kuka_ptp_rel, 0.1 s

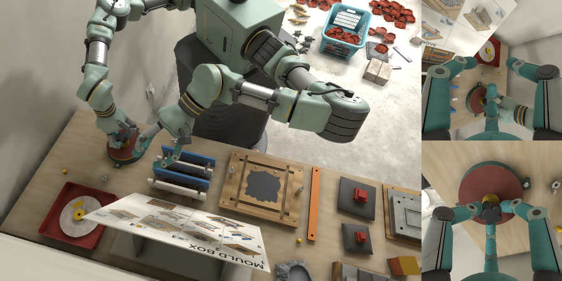R joints 106 -6 -113 58 -90 92 -138, 559 78 75, -1 2 -100, 98 -19 -1, 30, tips 0 -23 145, 21 11 145, -21 10 145. L joints 141 60 -123 130 84 -76 -83, 536 293 271, 82 0 -57, 57 0 82, 52, tips 0 34 147, 30 -17 147, -29 -17 147. Torso joints 244. Base. Camera 595 621 856, -31 -39 -86, -81 58 3

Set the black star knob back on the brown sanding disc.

R: PTP_REL {A1 0.36, A2 0.30, A3 0.10, A4 1.41, A5 -0.47, A6 -0.78, A7 13.60}
R: GRIP(15.5)
L: GRIP(51.9)
